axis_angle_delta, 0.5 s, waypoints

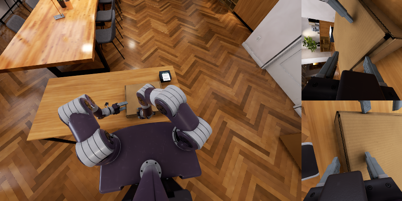R 360 47 83, 40 34 -85, 90 1 43, 67. L 436 166 114, 43 -78 -46, -22 40 -89, 67. Base. Camera 3 -8 1005, 45 -7 -89, -14 -99 0

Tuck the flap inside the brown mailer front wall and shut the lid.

right position: 0.0 0.1 -1.2; rotation: 0.09 -1.00 -0.04 1.8; gripper: 6.7
left position: -0.1 -0.1 -0.5; rotation: 0.97 0.22 -0.09 0.4; gripper: 6.8
base: 0.0 0.0 0.0
